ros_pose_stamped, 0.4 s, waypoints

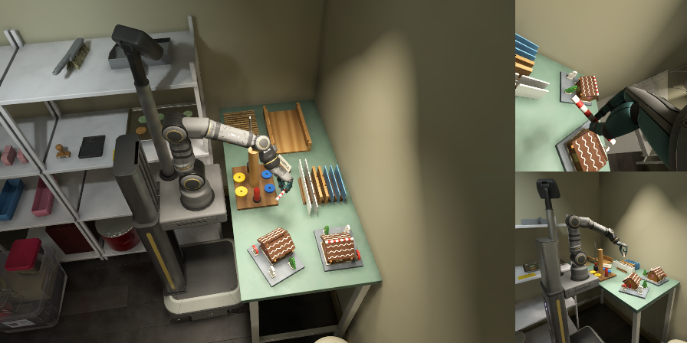R 413 -135 1083, -3 -18 -98, 69 -72 11, 0, tips 13 30 104, 14 48 105, 6 37 55. Base. Camera 176 -985 2243, 10 64 -77, 99 -17 -1
pose: {position: {x: 0.4126, y: -0.1353, z: 1.0831}, orientation: {x: 0.925, y: 0.369, z: -0.045, w: 0.078}}
gripper: {position: 0.0002}
thumb: {thumb_x: 0.0129, thumb_y: 0.0296, thumb_z: 0.1042}
index: {index_x: 0.0135, index_y: 0.0478, index_z: 0.1051}
middle: {middle_x: 0.0057, middle_y: 0.0371, middle_z: 0.0547}
base: {forward: 0.0000, left: 0.0000, turn_left: 0.000}

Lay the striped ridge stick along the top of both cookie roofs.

pose: {position: {x: 0.3621, y: -0.2612, z: 1.0303}, orientation: {x: 0.974, y: 0.210, z: -0.041, w: 0.074}}
gripper: {position: 0.0000}
thumb: {thumb_x: 0.0137, thumb_y: 0.0351, thumb_z: 0.1028}
index: {index_x: 0.0144, index_y: 0.0419, index_z: 0.1032}
middle: {middle_x: 0.0056, middle_y: 0.0370, middle_z: 0.0545}
